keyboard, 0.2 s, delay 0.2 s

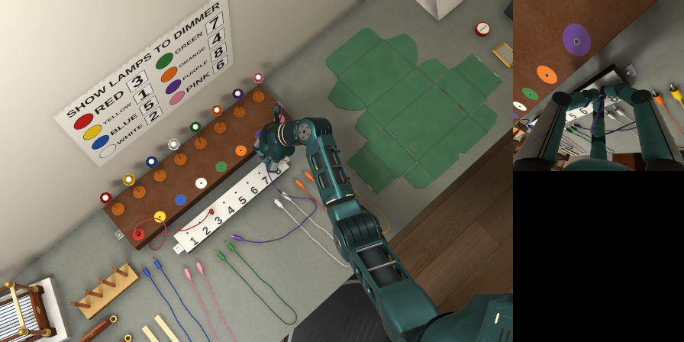R 28 1380 455, -17 97 -15, 87 7 -49, 6, tips 0 -7 150, 17 10 152, -7 4 151. Base. Camera 2211, 0 96 30, 100 0 0

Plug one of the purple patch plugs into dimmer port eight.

> z15
